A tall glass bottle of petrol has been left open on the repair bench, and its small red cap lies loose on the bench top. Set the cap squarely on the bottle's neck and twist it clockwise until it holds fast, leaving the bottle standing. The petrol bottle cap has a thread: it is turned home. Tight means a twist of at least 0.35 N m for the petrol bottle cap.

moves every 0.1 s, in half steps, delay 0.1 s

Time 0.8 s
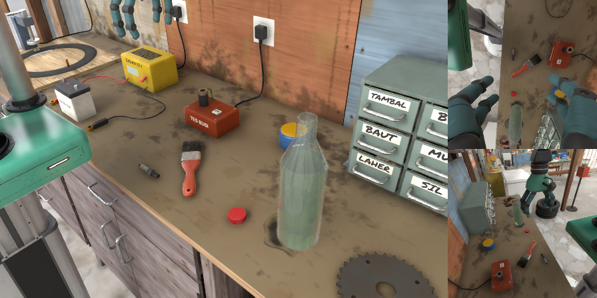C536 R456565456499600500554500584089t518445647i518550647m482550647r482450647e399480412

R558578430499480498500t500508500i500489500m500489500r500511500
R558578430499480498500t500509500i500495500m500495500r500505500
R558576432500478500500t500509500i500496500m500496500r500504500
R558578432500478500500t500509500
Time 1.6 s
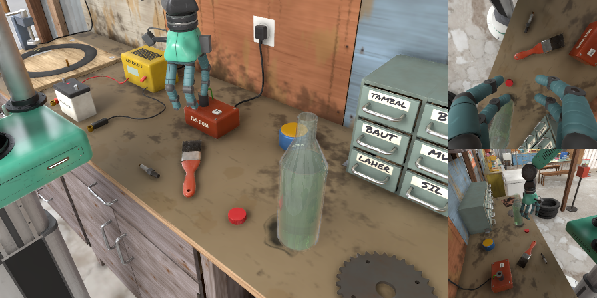C536 R480596429499600501527500596042t518466646i518524644m482524644r482476644e421487410

R556580433499480498500
R555582436499480498500
R550586441499478498500
R548592444500478500500
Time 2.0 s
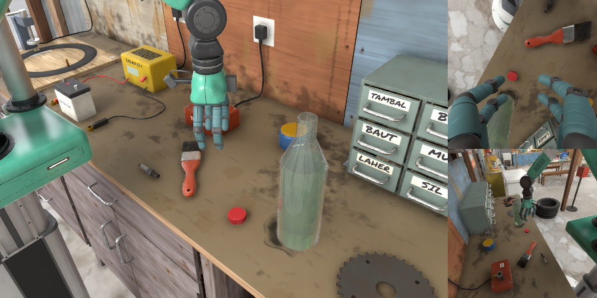C536 R491613415500600500513500599056t518463646i518535646m482535646r482465646e436496406

R543598451500478500500
R536604457499480498500
R528596468499480498500
R519582477499478498500
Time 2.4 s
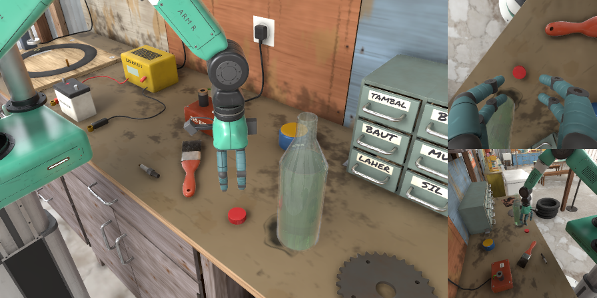C536 R499633406500600500498500600057t518463646i518536646m482536646r482464646e451509402

R512560487499480498500
R505540493499486498500
R503520496500492500500
hold
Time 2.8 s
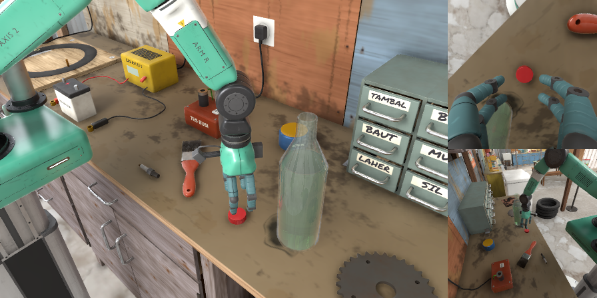C536 R501644403500600500485500599057t518463646i518536646m482536646r482464646e458519400

hold
R498506501t500501500i500499500m500499500r500501500
R492534506t500505500i500495500m500495500r500505500
R488564511
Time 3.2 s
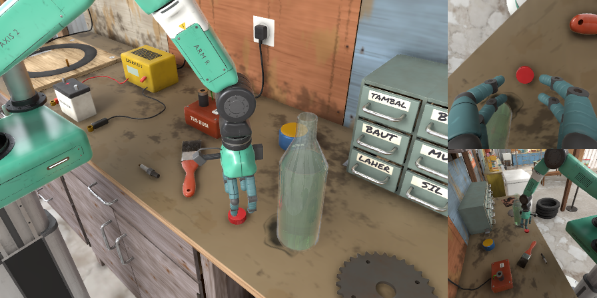C536 R501645403500600500485500599056t518464646i518536646m482536646r482464646e459520400

R488570508t500505500i500495500m500495500r500505500
R495554503t500505500i500495500m500495500r500505500
R498528501t500501500i500499500m500499500r500501500
R500510500t500507499i500489498m500489498r500511498
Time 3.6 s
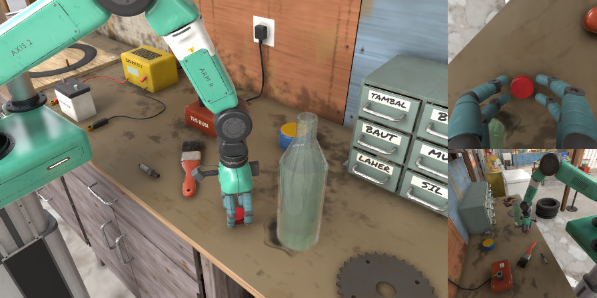C536 R500657404500600500485500599044t518470646i518530646m482530646r482470646e463528401

Rt500501500i500499500m500499500r500501500
Rt500509498i500488497m500488497r500512497
Rt500503501i500498501m500498501r500502501
Rt500503501i500497501m500497501r500503501
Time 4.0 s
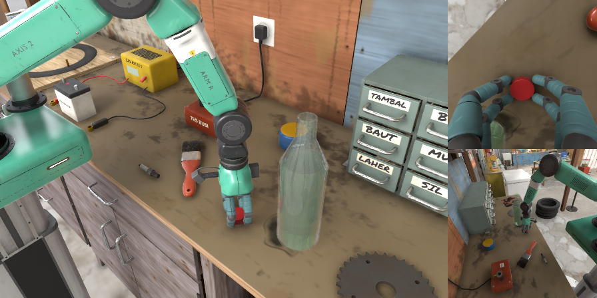C536 R500658404500600500485500599031t518476645i518523645m482523645r482477645e464529401

Rt500502501i500499502m500499502r500496502
Rt500504501i500497501m500497501
Rt500505500i500495500m500495500
Rt500501500i500495500m500494500
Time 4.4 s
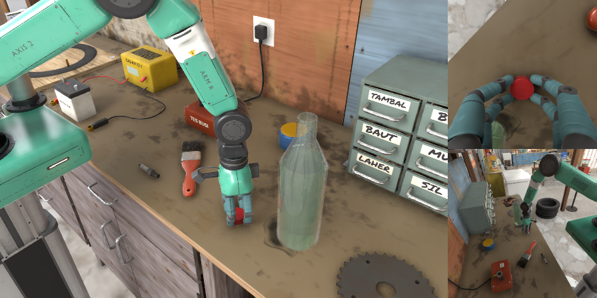C536 R500658404500600500485500599026t518479647i518521647m482521647r482475647e464529401

Rt500506498i500493498m500493498r500507498
Rt500516494i500480492m500480492r500522493
Rt500526488i500469484m500469484r500533485
Rt500526488i500469484m500469484r500531486
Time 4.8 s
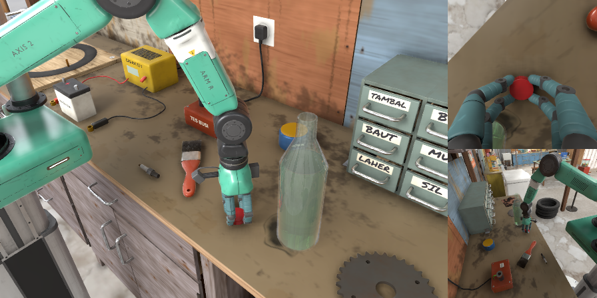C536 R500658404500600500485500599021t519480647i518518646m482518646r482479646e464529401

Rt499519492i500475489m500476489r500522491
hold
Ri500475488m500475488
hold
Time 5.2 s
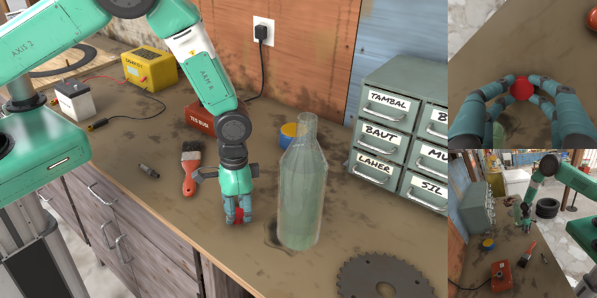C536 R500658404500600500485500599020t519482646i518518646m482518646r482480645e464529401

hold
R500488500500494500500
R500472500500488500500
R500446500500480500500
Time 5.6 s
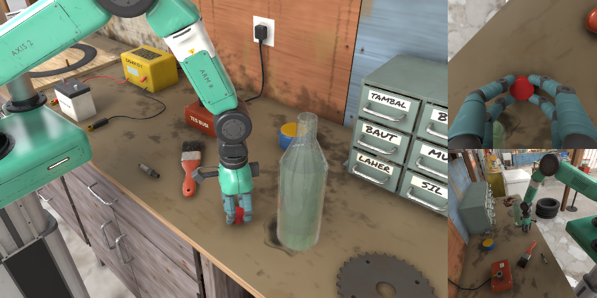C536 R500656404500600500482500598020t519482646i518518646m482517646r482480645e463528401

R500424500500476500500
R504400498500472500500
R505388497500472500500
R509380495500472500500
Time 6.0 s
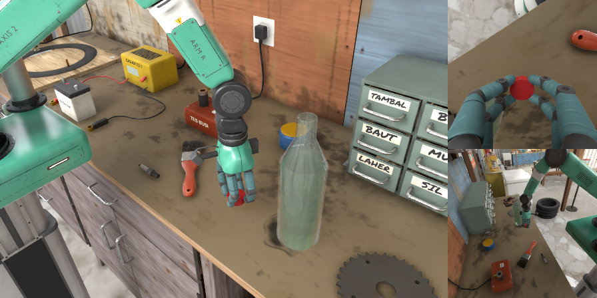C536 R500640404500600500466500594020t519482646i518518646m482517646r482480645e457518401

R511380495500472500500
R514380493498472501500t499521491i501472486m501472486r501525489
R516382492498472501500t499523489i501468483m501469483r501528487
R522382491500472500500t499525488i501465481m501466481r501531485
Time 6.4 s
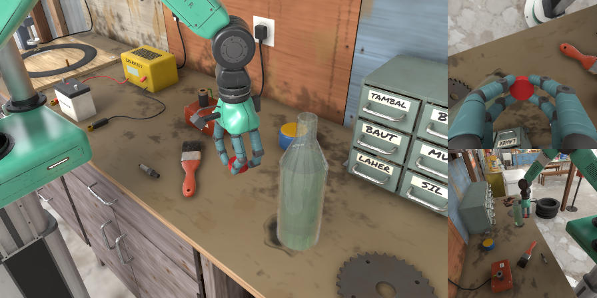C536 R502616403500600500448500586020t519482646i518517646m482517646r482480645e446505399

R524386490501472502500i501466481m501466481r501531485
R527388486501472502500i501466481m501466481r501531485
R530388485500472500500r501531485
R537390481500474500500
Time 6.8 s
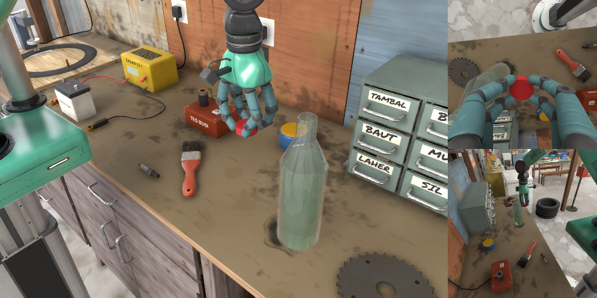C536 R507592401500600500432500573019t519482646i518517646m482517646r482481645e439498397

R549396477500474500500
R565414469500472500500
R578434463500472500500
R578460463500474500500
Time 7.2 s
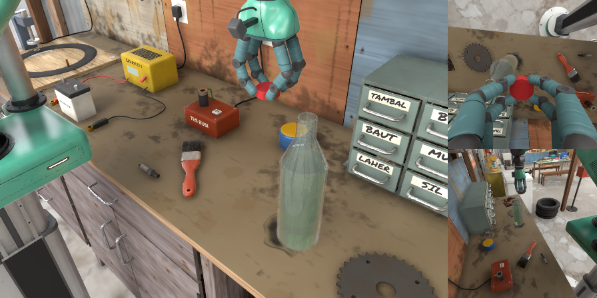C536 R518572395500600500419500559019t519482646i518517646m482517646r482481645e441500395

R569482467500474500500
R551496476498478501500
R534502483500482500500
R517504494500490500500t498523489i501468484m501469484r501529487
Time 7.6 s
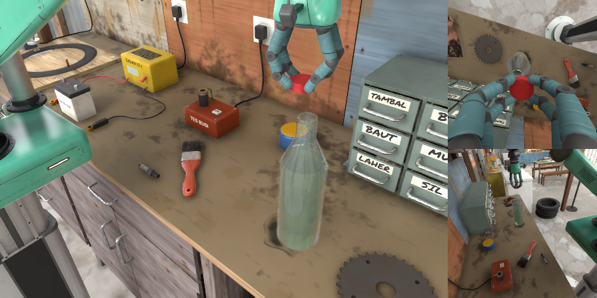C536 R530568389500600500411500545019t519482646i518517646m482517646r482481645e454513392

R505502497t498518493i501476489m501476489r501521492
Ri501476489m501476489r501521492
Ri501476489m501476489r501521492
Rt499519492i501476489m501476489r501522491
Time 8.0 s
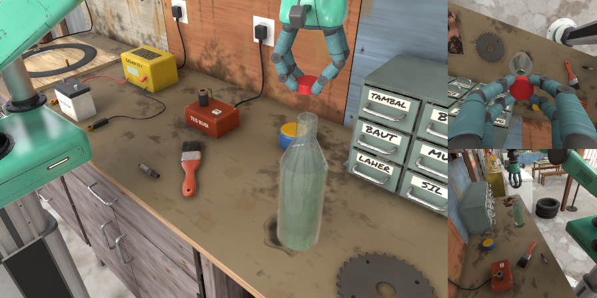C536 R531568389500600500409500542020t519481646i518517646m482517646r482480646e457517391

R502510499i501476489m501476489r501522491
R504530498i501476489m501476489r501522491
R503548496i501476489m501476489r502522491
R503556496i502476489m502476489r502522491
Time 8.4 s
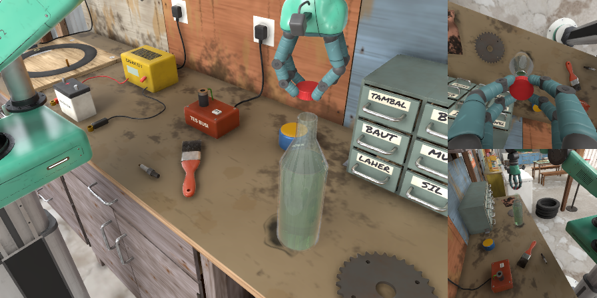C536 R532572389500600500409500542020t519481646i518517646m482517646r482480646e457517391

R501548497i502476489m502476489r502522491
R502536499i502476489m502476489r502522491
R500524500i502476489m502476489r502522491
R500518500i502476489m502476489r502522491
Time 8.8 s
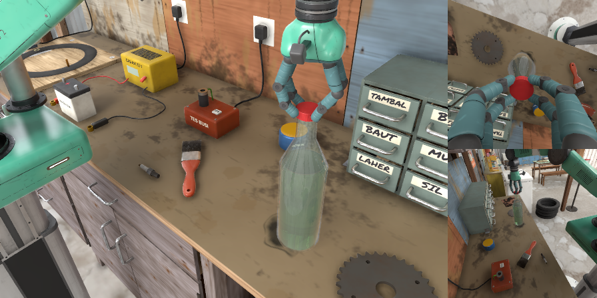C536 R532581388500600500409500542020t519481646i518517646m482517646r482480646e457517391

R500516500499502498500i502476489m502476489r502522491
R500518500500506500500i502476489m502476489r502522491
R500520500500514500500i502476489m502476489r502522491
R500526500500526500500t499520491i502474488m502475488r502524490
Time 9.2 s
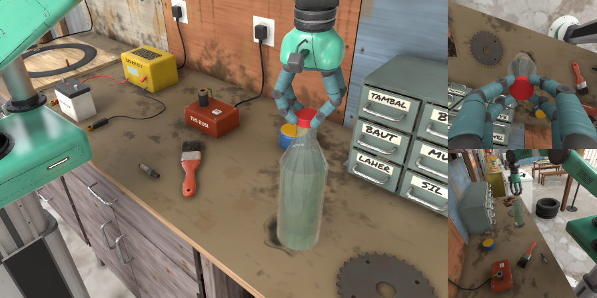C536 R532584388500600500411500545020t519481646i518517646m482517646r482480646e457517391

R500530500500546500500t499523490i502471486m502471486r502527488
R500530500501578502500t499525488i500468483m500468483r500531484
R502532499502602504500t499526488i500467482m500467482r500533484
R502532499502614504500
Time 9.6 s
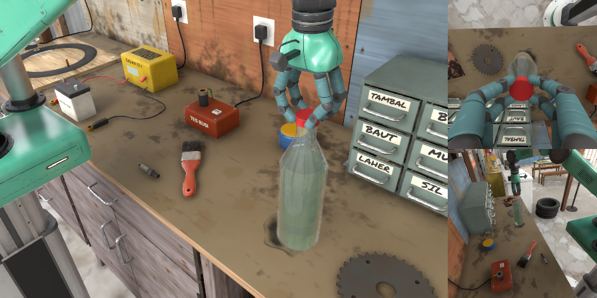C536 R532584388502600500435502576019t519482646i518517645m482517645r482480645e456516391

R502534499502614504500t499525488
R500534500502614504500
R499536498502616504500
R499536498502616504500
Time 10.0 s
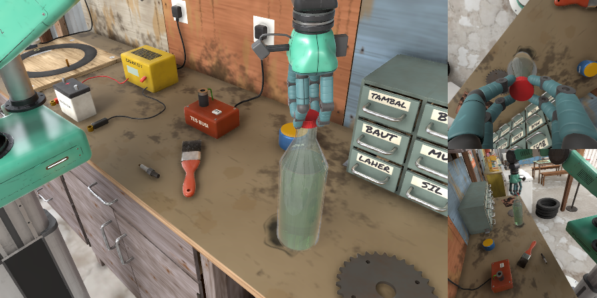C536 R532585388502600500508500600019t519482646i518517645m482517645r482481645e457516391

R499538498502614504500
R499538498502616504500
R498540501502616504500
R498540501502616504500
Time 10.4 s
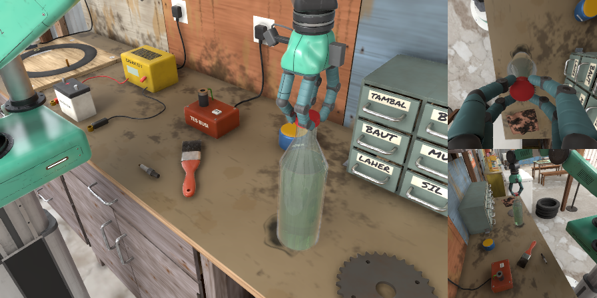C536 R532585388502600500576499564019t519483645i518517645m482517645r482481644e457517391

R498542501502616504500
R498542501503616505500
R498544501503616505500
R500544500501616506500
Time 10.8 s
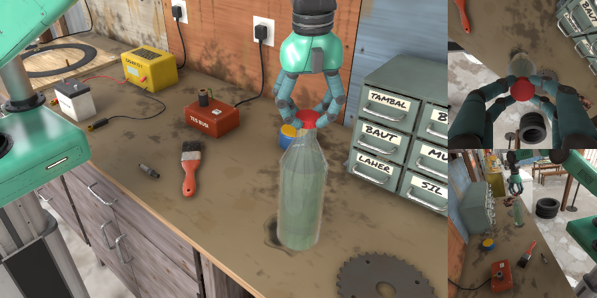C536 R532585388502600500600498491019t519483645i518518645m482518645r482482644e456516391

R498546501500616504500
R498546501500616504500
R498548501503614505500
R500548500503616505500
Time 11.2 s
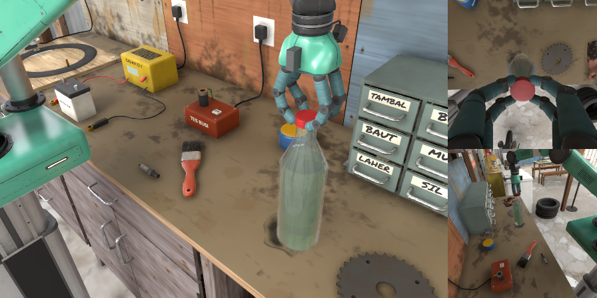C536 R532585388502600500563498422019t519483645i518518645m482518645r482482644e456516391

R500550500503614505500
R498550501501616506500
R498552501501614506500
R498550501501616506500
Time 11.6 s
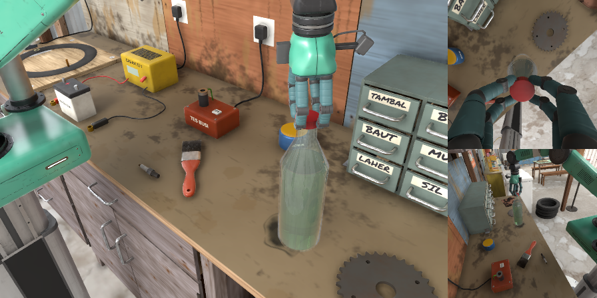C536 R532586388502600500489500401019t520483645i518518645m482517644r482482644e456516391

R498550501503602505500
R506504499500496500500
hold
hold
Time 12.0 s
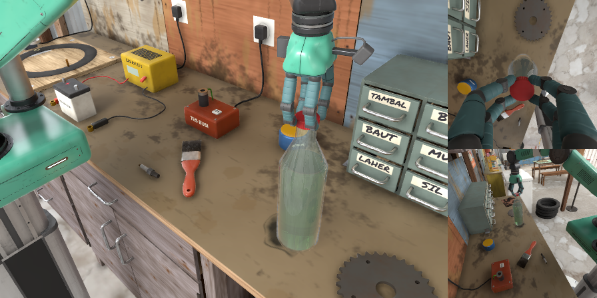C536 R533585388503600500459501409019t520483645i518518645m482518645r482481645e456516391

hold
hold
hold
R503506501
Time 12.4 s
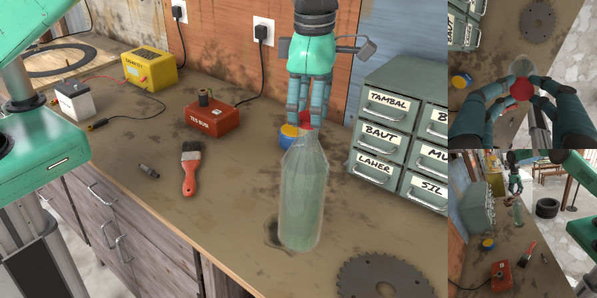C536 R533585388502600500463501407019t520483645i518518645m482518645r482481644e456516391

R501504502
hold
R501502502501500502500
R503502501500500504500
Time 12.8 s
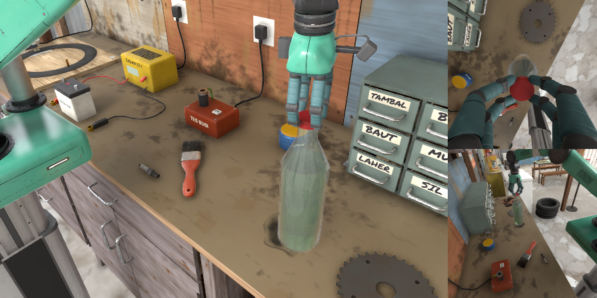C536 R533585388502600500462501407019t520483645i518518645m482518645r482481645e456516391

R503502501500500504500t499513495i500481493m500482493r500517494
Rt500499500i500499500m500499500r500501500
Rt500498500i500502500m500502500r500498500
Rt500496500i500503500m500503500r500496500
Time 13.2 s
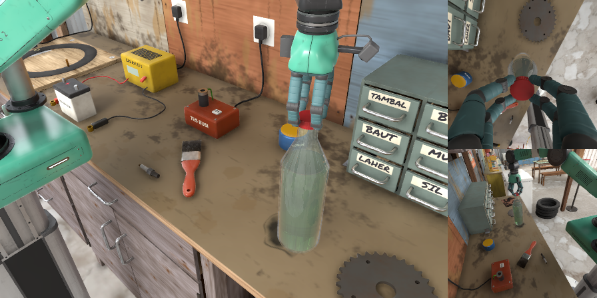C536 R533585388500600500462500407022t520481646i518519646m482519645r482480645e458518391

Rt500494500i500505500m500505500r500495500
Rt499493501i500506501m500506501r500493501
Ri500507501m500506501r500496501
Rm500505501r500498501
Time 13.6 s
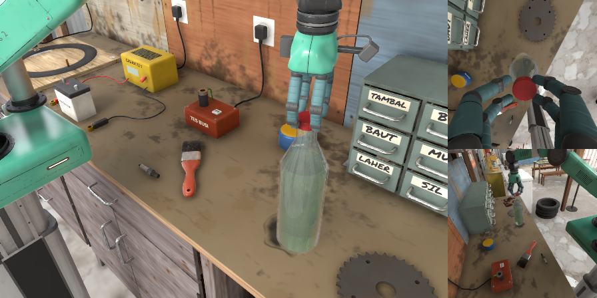C536 R533585388500600500462500407035t519474646i518525646m482525646r482474645e458518391

R503496501t500488500i500517500m500517501r500488501
R502486499t500484500i500518500m500523500r500484501
R499468498i500513500m500523499
R493448499i500505500m500507499
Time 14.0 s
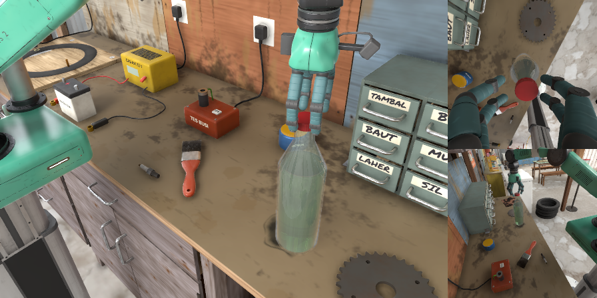C536 R533583388500600500462500407064t519461646i518541647m482543647r482462647e458518391

R482438500m500497500
R465440502
R450450503
R438456502m500498500
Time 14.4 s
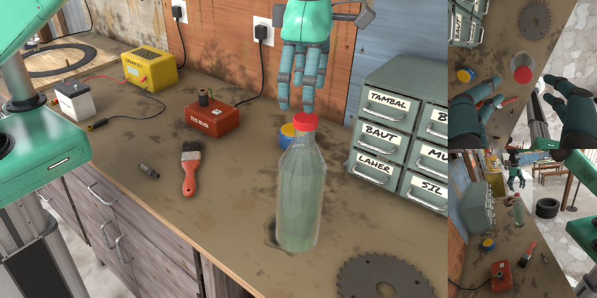C536 R528572388500600500462500407070t519457646i518543647m482545646r482458647e454513391

R445468501
R461478502m500499500
R479490502
hold
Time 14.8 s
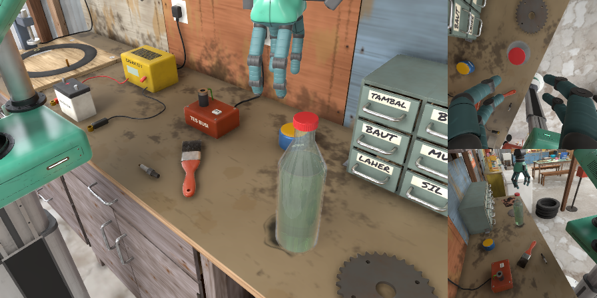C536 R518565388500600500462500407070t519457646i518543647m482544646r482458647e443502391

hold
hold
R514504497501492502500t500505500i500495500m500495500r500505500
R528508497501484502500
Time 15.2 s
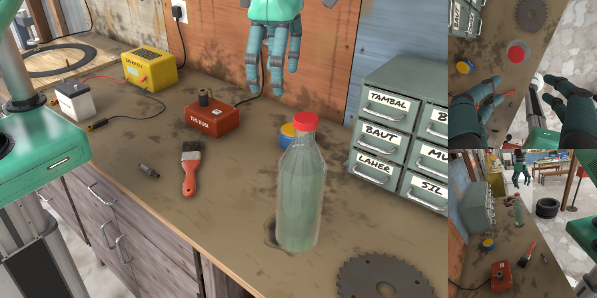C536 R518565388500600500463500407070t519458646i518543647m482543647r482458647e442501392

R546518494500474500500t500505500i500495500m500495500
R555526494500466500500t500503500i500495500m500495500r500505499
R551540494500462500500t500511498i500484497m500484497r500516497
R538550494500464500500t499500500i500499500m500499500r500501500
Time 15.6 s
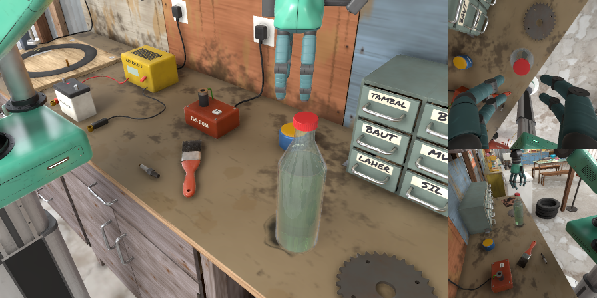C536 R527569387499600500482500402058t519463646i518537647m482537646r482464646e451509391

R521544496499470498500t500498500r500496500
R506530499499478498500r500492501
R500514500500488500500
hold
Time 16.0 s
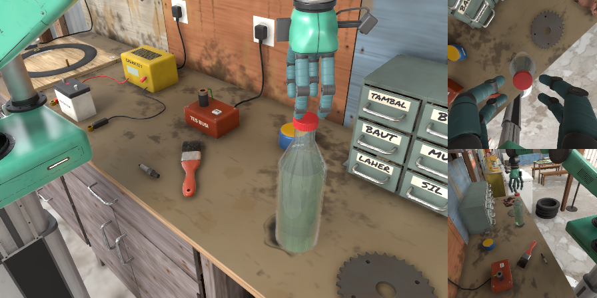C536 R531577387499600500501500400057t519464646i518536647m482536646r482464646e456516391

hold
hold
hold
R500514500t500505500i500495500m500495500r500505500
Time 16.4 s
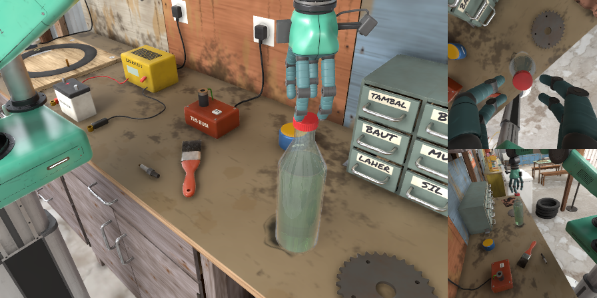C536 R531577387499600500501500400057t519464646i518537647m482537647r482463646e456516390

R502528499
R502534499i500495500m500495500r500505500
R502532499t500504500i500495500m500495500r500505500
R500524500t500506499i500490498m500490498r500510498
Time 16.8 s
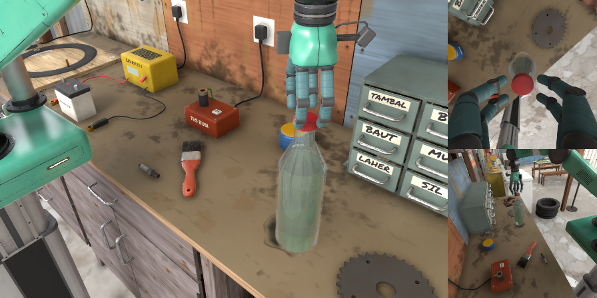C536 R531582387499600500501500400048t519468646i518532647m482532647r482468646e456516390

R500516500t500502500i500497500m500498500r500503500
Rt500509498i500486497m500486497r500514497
Rt500499501i500503501m500503501r500497501
Rt500503501i500497501m500497501r500503501
